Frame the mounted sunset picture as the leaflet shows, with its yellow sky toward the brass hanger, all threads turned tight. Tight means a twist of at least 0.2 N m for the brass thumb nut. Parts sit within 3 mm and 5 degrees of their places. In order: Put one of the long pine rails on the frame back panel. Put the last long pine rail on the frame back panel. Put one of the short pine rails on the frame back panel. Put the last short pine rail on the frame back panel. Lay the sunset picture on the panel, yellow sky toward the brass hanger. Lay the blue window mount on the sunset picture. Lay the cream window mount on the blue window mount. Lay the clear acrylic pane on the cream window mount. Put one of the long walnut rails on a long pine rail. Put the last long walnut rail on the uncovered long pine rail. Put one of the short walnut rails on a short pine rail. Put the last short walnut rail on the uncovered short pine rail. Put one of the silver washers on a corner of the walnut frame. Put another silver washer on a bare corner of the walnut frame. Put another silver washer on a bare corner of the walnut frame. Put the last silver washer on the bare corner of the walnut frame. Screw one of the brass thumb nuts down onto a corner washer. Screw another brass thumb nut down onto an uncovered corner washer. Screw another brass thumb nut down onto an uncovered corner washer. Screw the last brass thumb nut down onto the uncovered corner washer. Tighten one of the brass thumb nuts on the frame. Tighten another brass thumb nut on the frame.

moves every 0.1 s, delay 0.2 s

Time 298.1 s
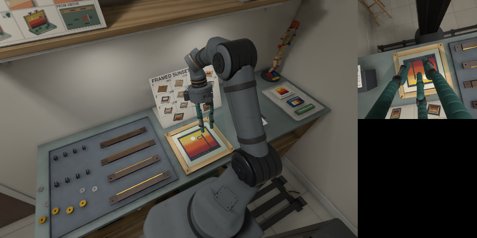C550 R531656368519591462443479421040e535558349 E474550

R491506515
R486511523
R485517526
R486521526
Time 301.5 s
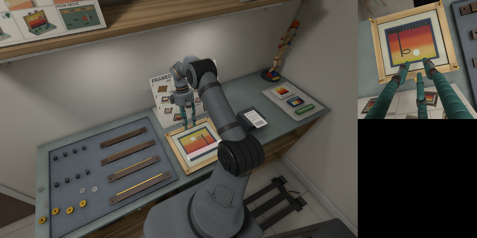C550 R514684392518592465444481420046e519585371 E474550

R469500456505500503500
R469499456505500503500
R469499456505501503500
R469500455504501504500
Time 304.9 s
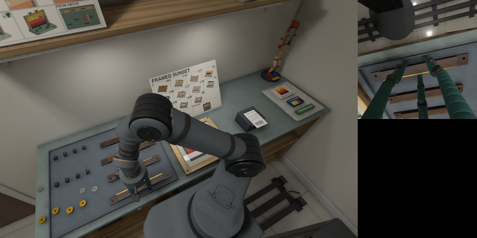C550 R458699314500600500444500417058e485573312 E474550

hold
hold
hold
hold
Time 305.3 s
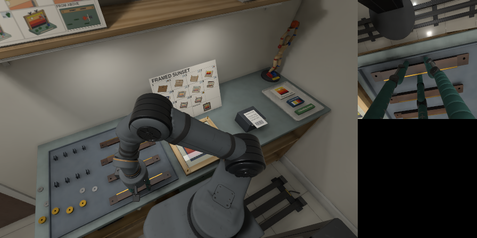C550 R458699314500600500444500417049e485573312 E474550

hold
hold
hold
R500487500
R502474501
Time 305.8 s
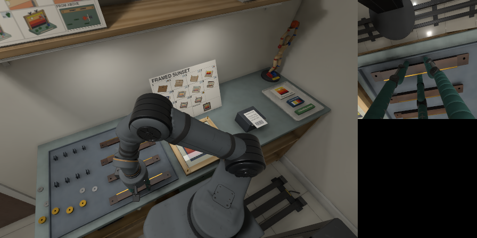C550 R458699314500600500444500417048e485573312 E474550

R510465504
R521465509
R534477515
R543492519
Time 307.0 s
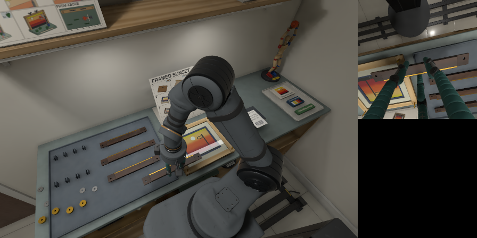C550 R497683332499600500444499417048e517555321 E474550

R548500521e533500509
R547500522
R547500522
R545501520
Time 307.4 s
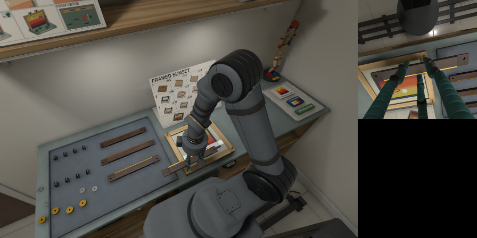C550 R518683340499600500445499416048e531554326 E474550

R536503516
R525505512
R512504507
hold
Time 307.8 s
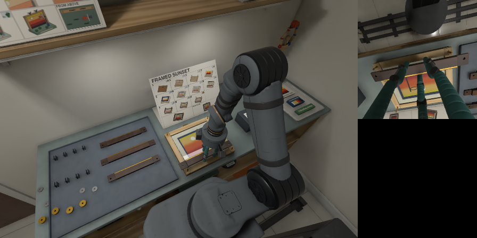C550 R537684348499600500445499417048e544554330 E474550

hold
R500499500
hold
hold
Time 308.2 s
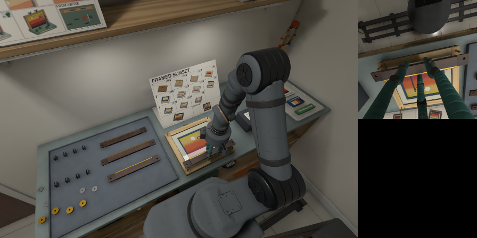C550 R540685350500600500445500417048e546555332 E474550

hold
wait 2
R502504494
R505509488
R504509491
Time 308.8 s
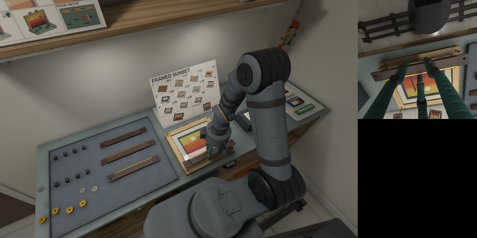C550 R540685350500600500445500417048e546555332 E474550

R501507497
R500507500
R500506500
R500503500
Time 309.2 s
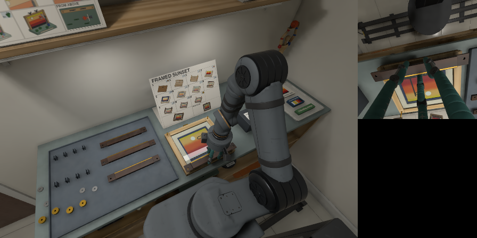C550 R541689347500600500445500417048e546557333 E474550

hold
hold
hold
hold
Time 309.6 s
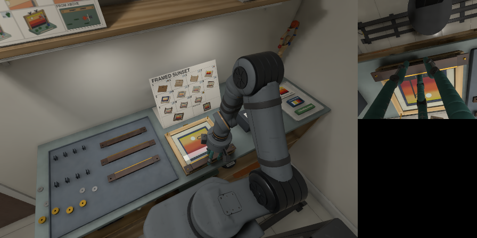C550 R541690347500600500445500417048e546559334 E474550

R500504499
R501509499
R501510499
R500508499
hold
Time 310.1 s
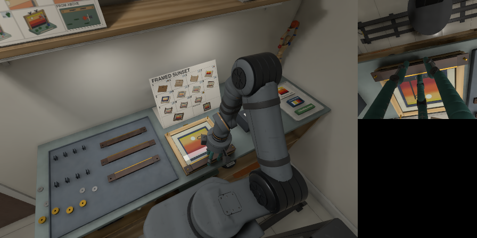C550 R542692346500600501445500416048e545560335 E474550

hold
hold
hold
hold
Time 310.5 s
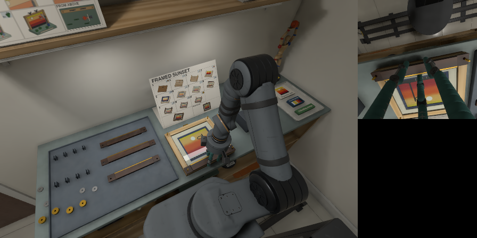C550 R542694346500600501445500416048e545562336 E474550

R500502499500500500511
hold
hold
hold
hold
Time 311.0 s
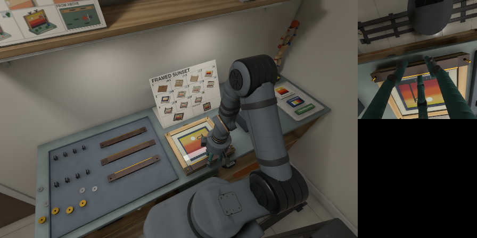C550 R542694346500600500445500417060e545562337 E474550

hold
R499486500e503490486
R494473501e504480477
R479473502500500500497e493479481
R462480504499500500500e480488490
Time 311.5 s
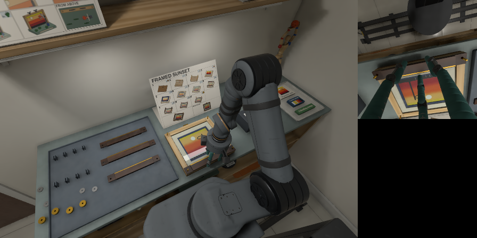C550 R541690346500600501445500416060e545560334 E474550

R450489506
R446496506
R446500506
R446501506
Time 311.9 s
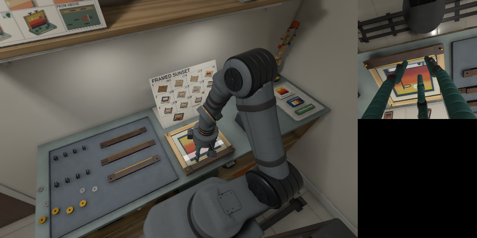C550 R524683348500600500445500417057e538555329 E474550

R446500506
R446500506
R447500506
R447500507500501501500
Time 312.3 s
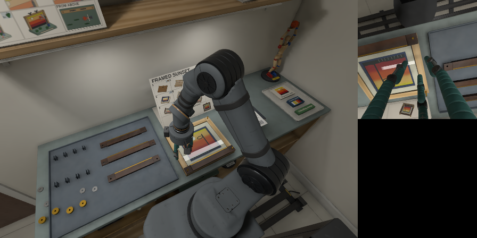C550 R500683351501600500445500417057e523557332 E474550

R446500507e469513505
R446500506e469515504
R447500506
R447500506
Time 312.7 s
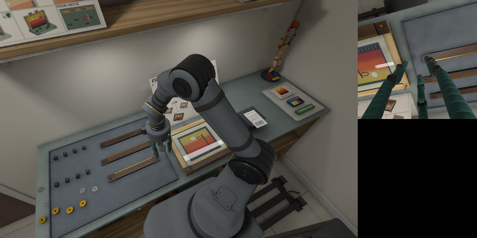C550 R477683355501600499444500417057e508562334 E474550

R446500507
R446500507
R448503506
R453508505
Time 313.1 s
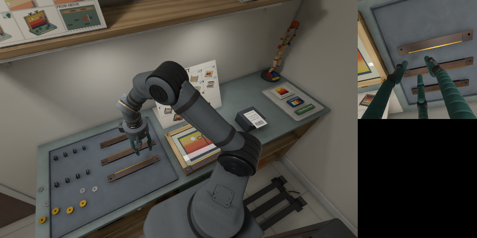C550 R453683358500600499444500417057e493568337 E474550

R468516504
R484520503
R495514502
hold
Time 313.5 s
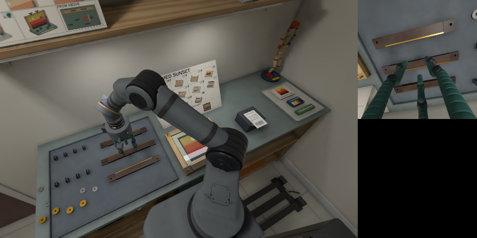C550 R437688360501600499444500417057e478576340 E474550

hold
hold
hold
hold
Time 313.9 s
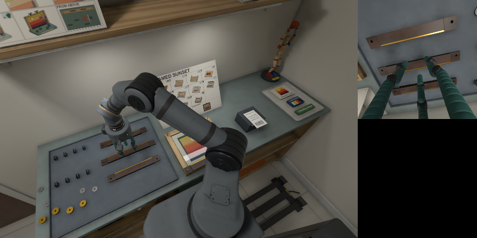C550 R436691360500600500444500417057e476579341 E474550

hold
R500509500
R500518500
R500521501
R500517501
R500509500
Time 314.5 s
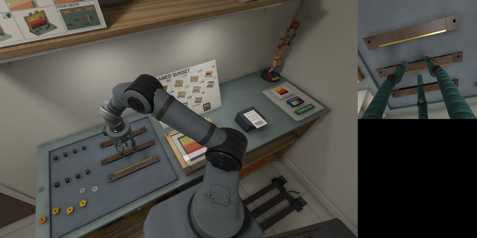C550 R436695360500600500444500417057e475581341 E474550

hold
R500500500
hold
hold
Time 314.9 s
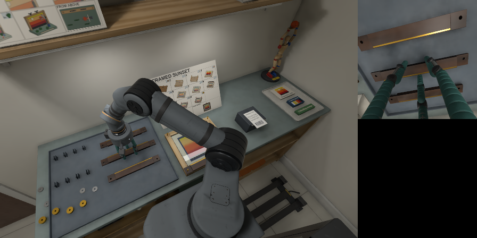C550 R436699360500600500444500417057e474585342 E474550

R500500500500500500482
hold
hold
hold
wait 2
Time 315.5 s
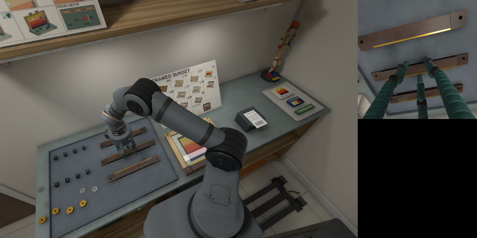C550 R436699360500600500444500417050e474585342 E474550

hold
hold
hold
hold
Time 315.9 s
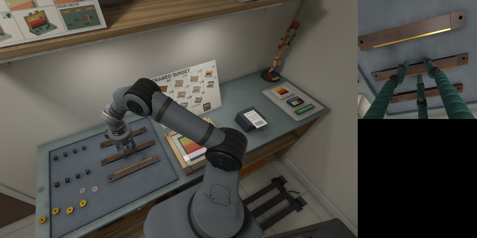C550 R436699360500600500444500417049e474585342 E474550

R500488500
R502474499500501500500e509484496
R509464497500508500500e518477493
R518463493500517500500
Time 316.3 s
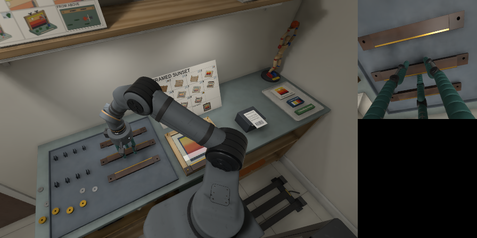C550 R436696360499600500444500417048e475583341 E474550

R530476488499528499500
R540492484499537499500
R543500485499542500500
R544500488499543500500
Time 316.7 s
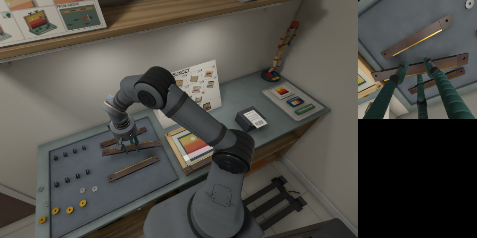C550 R445683356500600500420500439048e485572337 E474550

R542500497499542499500
R539500507499542499500
R537500518499542499500
R536500527500542500500e525501511
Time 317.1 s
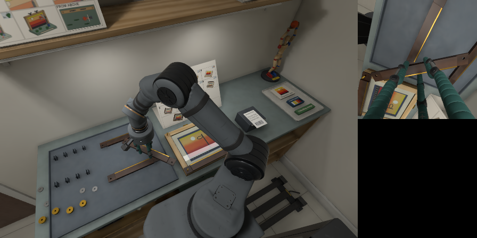C550 R464683353499600500400499500048e498566333 E474550

R535500532500542500500e526504513
R535500533500542500500
R534500533500542499500
R534499533501541499500
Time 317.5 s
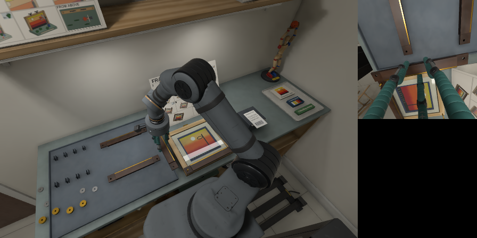C550 R480683364499600499420500560048e509566338 E474550

R535500533501541499500
R535500533501542500500
R534500533500542500500
R533500533500541500500
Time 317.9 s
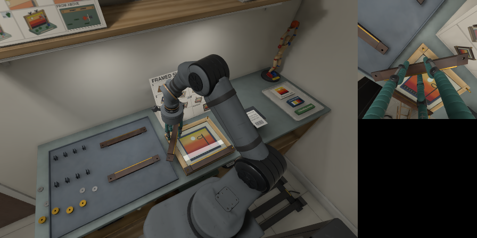C550 R495683379500600500472500596048e519567345 E474550

R533500532501540499500e520510513
R531500529501537499500
R524502522501528500500
R514505515501518500500
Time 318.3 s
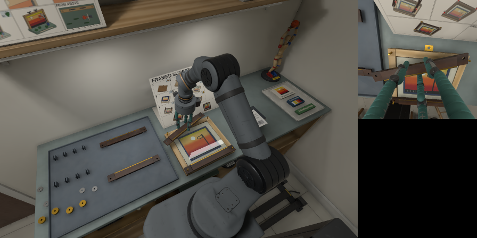C550 R510683393500600500534500594048e529570352 E474550

R506504507501509499500
R501501502
R500499500500500500500
hold
